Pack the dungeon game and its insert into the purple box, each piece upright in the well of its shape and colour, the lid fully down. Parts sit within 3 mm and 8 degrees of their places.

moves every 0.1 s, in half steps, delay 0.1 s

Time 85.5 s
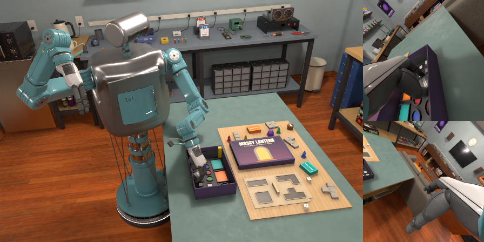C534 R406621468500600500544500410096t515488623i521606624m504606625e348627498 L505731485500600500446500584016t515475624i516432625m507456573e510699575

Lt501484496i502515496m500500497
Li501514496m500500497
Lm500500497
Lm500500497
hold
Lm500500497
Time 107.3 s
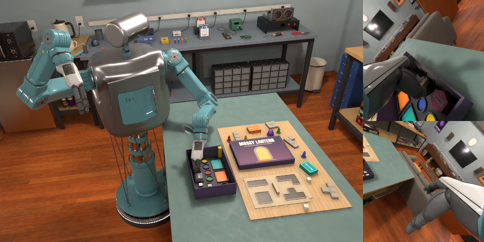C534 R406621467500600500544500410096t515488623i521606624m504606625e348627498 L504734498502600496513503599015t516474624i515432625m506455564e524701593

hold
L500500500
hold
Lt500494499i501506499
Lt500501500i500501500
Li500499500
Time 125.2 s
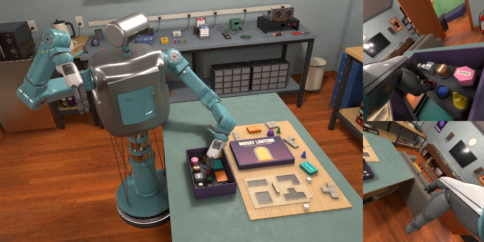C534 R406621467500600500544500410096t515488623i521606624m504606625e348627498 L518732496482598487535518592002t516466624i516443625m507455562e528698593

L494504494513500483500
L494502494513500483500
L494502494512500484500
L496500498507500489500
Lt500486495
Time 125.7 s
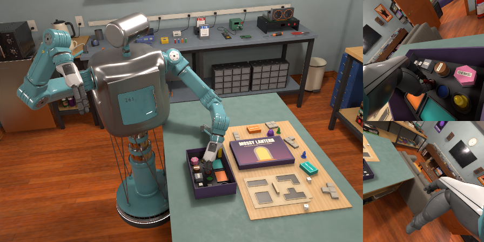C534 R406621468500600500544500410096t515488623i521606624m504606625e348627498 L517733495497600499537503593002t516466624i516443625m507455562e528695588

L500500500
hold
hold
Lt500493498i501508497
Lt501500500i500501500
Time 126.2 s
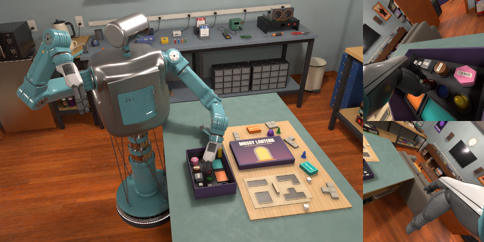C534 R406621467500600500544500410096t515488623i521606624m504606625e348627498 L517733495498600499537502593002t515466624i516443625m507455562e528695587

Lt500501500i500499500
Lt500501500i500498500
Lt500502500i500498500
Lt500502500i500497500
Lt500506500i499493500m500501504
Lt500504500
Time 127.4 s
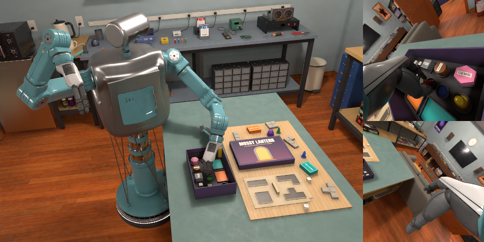C534 R406621468500600500544500410096t515488623i521606624m504606625e348627498 L517733495497600499537502593013t515473624i515434626m507456570e528695587

L500478500m500500502
L500452500m500500502
L504428502t500501500i500500499m500500502
L508416507
L529430522501494502500i500499500m500500501
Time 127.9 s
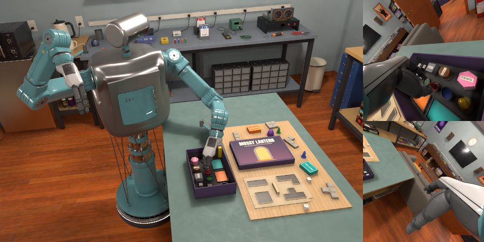C534 R406621467500600500544500410096t515488623i521606624m504606625e348627498 L517723495498600499537502593013t515473624i515434625m506456573e530692586

L561456541501482502500e538478541
L583480556500474500500
L590494563500472500500
L591500565502474499500
L590500563502474499500
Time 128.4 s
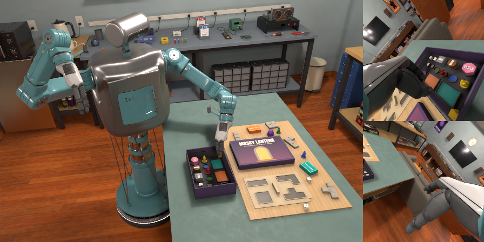C534 R406621468500600500544500410096t515488623i521606624m504606625e348627498 L533713506497600498522502598014t515474624i515433625m506456574e538687597

L593500564502474499500
L591500565500474500500
L591500565500472500500
L590502563502472499500
L592502562502474499500
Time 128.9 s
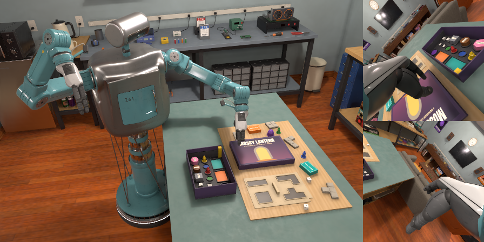C534 R406621468500600500544500410096t515488623i521606624m504606625e348627498 L557713523498600498498502600014t515474624i515433625m506456574e544684615

L593500564502474499500
L593500564502474499500
L591500565502474499500
L591500565502472499500
L591500565500472500500
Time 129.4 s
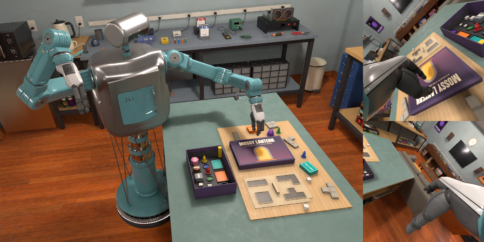C534 R406621468500600500544500410096t515488623i521606624m504606625e348627498 L581713540499600499474501597014t515474624i515433625m506456574e547678627

L590500563500474500500
L592500562502474499500
L592500562501474497500
L590502563501472497500
L573512554502478499500
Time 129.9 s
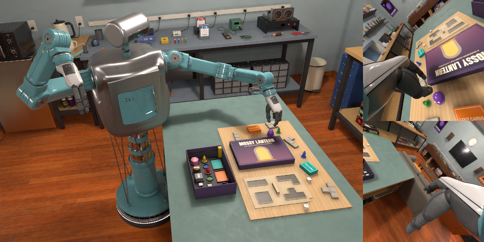C534 R406621467500600500544500410096t515488623i521606624m504606625e348627498 L605713557499600499451500587014t515474624i515433625m506456574e548674632

L548530535502486499500
L524536514
L509522504
hold
hold
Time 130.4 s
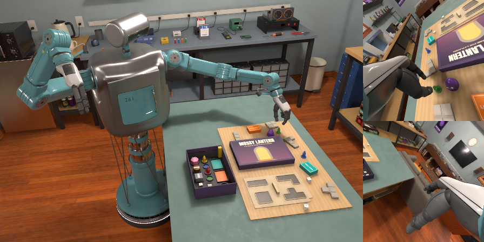C534 R406621467500600500544500410096t515488623i521606624m504606625e348627498 L617719565499600499442500581014t515474624i515433625m506456574e548674629

L498500501500498500500
hold
hold
L499520498
L499540498501500497500
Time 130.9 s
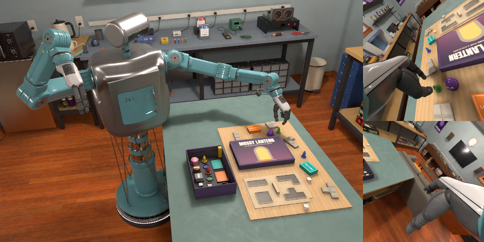C534 R406621468500600500544500410096t515488623i521606624m504606625e348627498 L617718565499600499441500581014t515474624i515433625m506456574e548674630

L500548500
L501542502t500497500i500503500
L501540502t500495500i500505500
L498536501i500505500
L499524498t500496500i501506500
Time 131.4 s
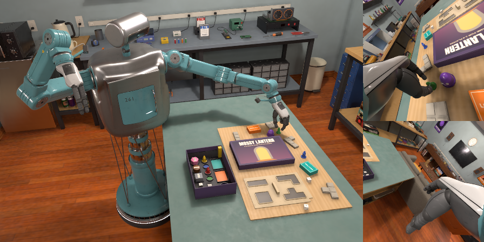C534 R406621468500600500544500410096t515488623i521606624m504606625e348627498 L617729565500600500441501581011t515471624i515435626m506456574e547678629

L500508500t500496500i501506500
Lt500496500i501506500
Lt500496500
Lt500497499i500504498
Lt500491497i501510496m500500497
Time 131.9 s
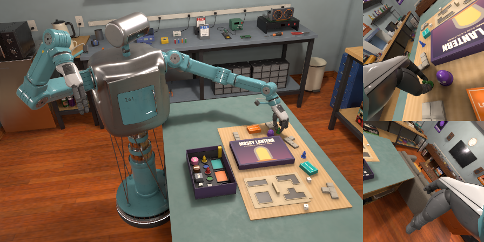C534 R406621468500600500544500410096t515488623i521606624m504606625e348627498 L616732565501600500441501581003t516467625i516442626m506456574e546680628

Lt501486495i502515494
L500482500t501485495m500500497
L500454500t501485495i502515495m500500497
L496428498m500500497
L491414492i503515494m500500497
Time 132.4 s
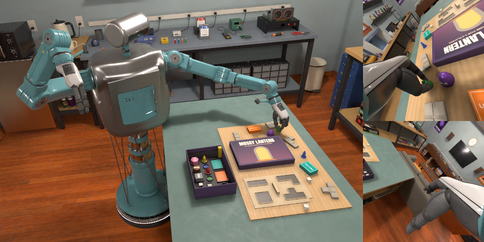C534 R406621467500600500544500410096t515488623i521606624m504606625e348627498 L617728565501600500441501581001t515466624i516443625m506456570e547678629

L473426477503500501500
L445456453505498501500t502485495m500500497
L422484434508498502500
L414494428508500502500m500500497
L411498427506500503500
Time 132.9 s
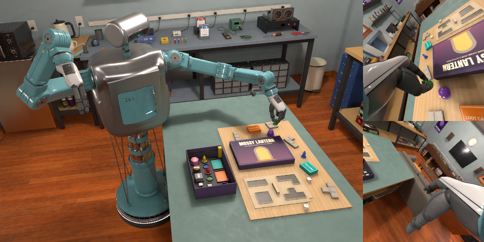C534 R406621468500600500544500410096t515488623i521606624m504606625e348627498 L606713556500600503440497580001t515466624i517444625m506456566e548674630

L411500427506500503500m500499498
L411500427508500502500
L413500426507500500500
L413500426507500500500
L413500426508500502500
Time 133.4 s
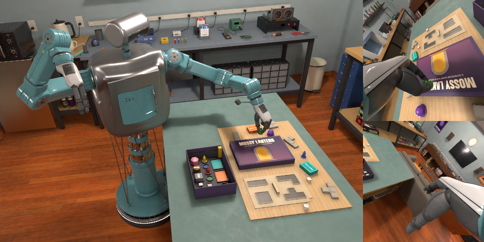C534 R406621467500600500544500410096t515488623i521606624m504606625e348627498 L583713537499599510440491580002t515466624i517443625m506455564e547680619

L413500426508500502500
L414500428508500502500
L412500429507498500500
L411500427507498500500
L410500425507500500500e465496416
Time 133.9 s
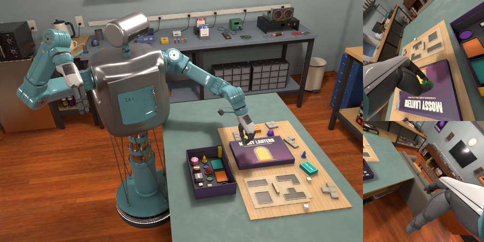C534 R406621468500600500544500410096t515488623i521606624m504606625e348627498 L560713518498598517440485578002t515466624i517444625m506455563e541684598

L412500424508500502500
L414500428508500502500
L412500429505500501500t503485495i501514495m500500499
L412500429505500501500
L413500426507500500500
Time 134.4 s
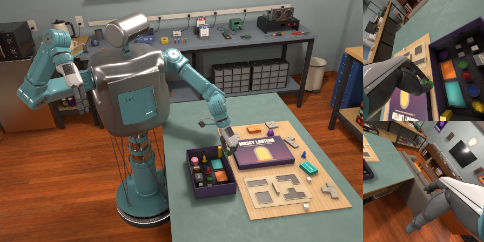C534 R406621467500600500544500410096t515488623i521606624m504606625e348627498 L537713499496597524440479577002t515466624i516443625m506455563e529682576

L421500432507500500500
L433500444504500500500
L456500463
L479500484500500500500
hold
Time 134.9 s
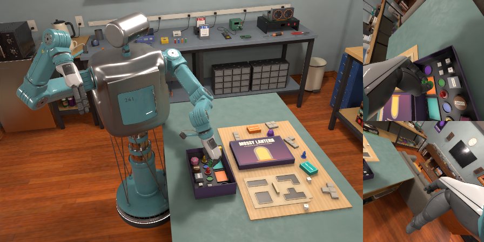C534 R406621467500600500544500410096t515488623i521606624m504606625e348627498 L518713484496595529439474575002t516465624i516443626m507455563e513675559

hold
hold
hold
Le514484501
Le523472500
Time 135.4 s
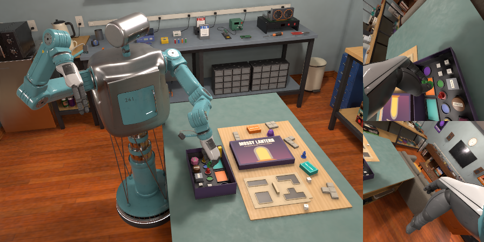C534 R406621467500600500544500410096t515488623i521606624m504606625e348627498 L518713483496596529439474575002t516465624i516443626m507455563e513675559

L500500500e524466502
Le522466501
Le521464500
Le521462500
Le516462500
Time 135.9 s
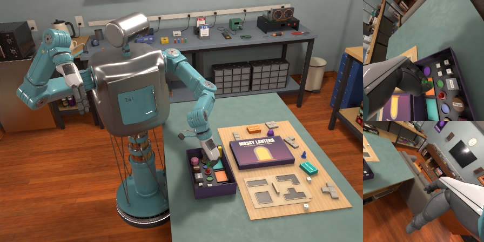C534 R406621468500600500544500410096t515488623i521606624m504606625e348627498 L518713483496595529439474575002t516465624i516443626m507455563e518667559

Le512462497
hold
hold
L500500500
hold
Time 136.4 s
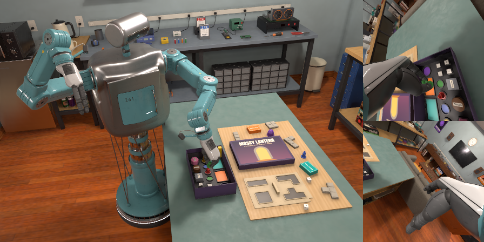C534 R406621467500600500544500410096t515488623i521606624m504606625e348627498 L518713483496596529439474575002t516465624i516443626m507455563e521660559

hold
L501524502499498503500
L501548502t501486495i503515494e500518504
L501560502499498503500e498522504
L501556502
L500552500498500501500
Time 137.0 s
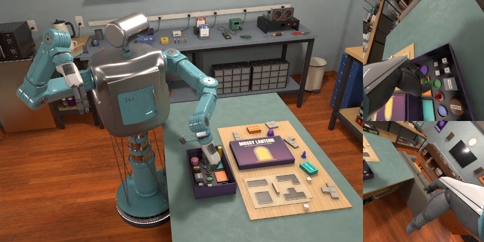C534 R406621467500600500544500410096t515488623i521606624m504606625e348627498 L518721484494596529439473575002t516466624i517443625m507455563e521663560

L500544500
L500532500
L502518499
L501508497
L500504496
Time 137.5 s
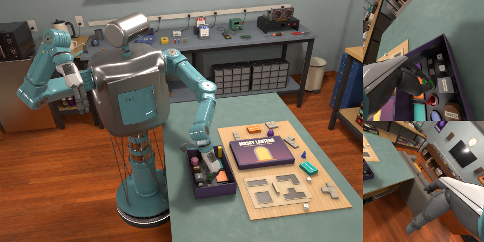C534 R406621467500600500544500410096t515488623i521606624m504606625e348627498 L518731484493596528439474575002t516466624i517443625m507455563e519668560

L499502498490500499500
L499504503483500498500
L501504509480500498500
L499504510480500498500
L498504508477500497500
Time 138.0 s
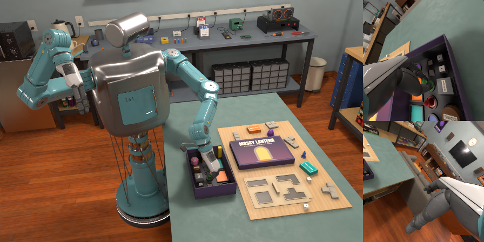C534 R406621468500600500544500410096t515488623i521606624m504606625e348627498 L518732484495598519439482577002t516466624i517443625m507455563e523670564

L498502508477500497500
L498502508478500499500
L498502508481500499500
L499502505488500500500
hold
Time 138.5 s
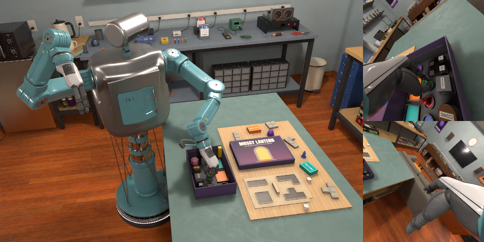C534 R406621468500600500544500410096t515488623i521606624m504606625e348627498 L518732485497600500438498579002t516466624i517443625m507455563e531674573

hold
Lt501489497i501511496
Lt500496499i500504499
L500502500t500501500i500499500
Lt500501500
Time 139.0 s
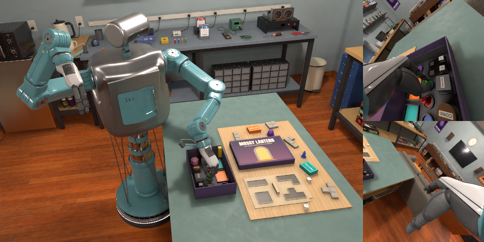C534 R406621468500600500544500410096t515488623i521606624m504606625e348627498 L518732485497600498438500579002t516466624i516443626m507455563e531674574

Lt500502500i500499500
Lt500502500i500498500
Lt500506500i499493500m500500502
Li499493500
Lt500503500m500501507
